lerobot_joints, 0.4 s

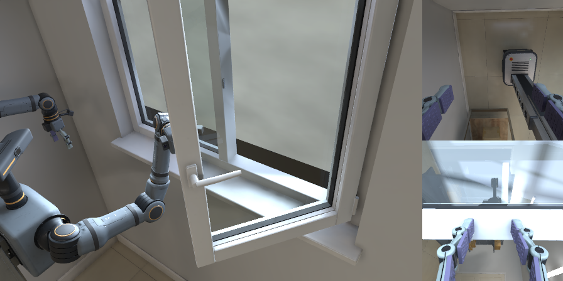R joints 74 13 86 -104 -100 -70, 390 -494 1590, -48 -88 -2, -3 -1 100, 55. L joints 4 145 111 144 -77 12, 402 339 1322, 0 0 -100, 0 -100 0, 106. Torso joints 832. Camera -146 -1064 2209, 61 54 -58, 61 -79 -9
{"right_j1.pos": 74.0, "right_j2.pos": 13.0, "right_j3.pos": 85.7, "right_j4.pos": -103.8, "right_j5.pos": -99.9, "right_j6.pos": -70.1, "right_grip.pos": 52, "left_j1.pos": 4.3, "left_j2.pos": 144.8, "left_j3.pos": 110.8, "left_j4.pos": 144.0, "left_j5.pos": -77.2, "left_j6.pos": 12.1, "left_grip.pos": 100, "t1.pos": 831.8}

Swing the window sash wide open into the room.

{"right_j1.pos": 72.3, "right_j2.pos": 31.5, "right_j3.pos": 89.3, "right_j4.pos": -90.1, "right_j5.pos": -103.0, "right_j6.pos": -72.9, "right_grip.pos": 52, "left_j1.pos": 4.2, "left_j2.pos": 145.1, "left_j3.pos": 110.8, "left_j4.pos": 144.2, "left_j5.pos": -77.1, "left_j6.pos": 12.0, "left_grip.pos": 100, "t1.pos": 831.9}
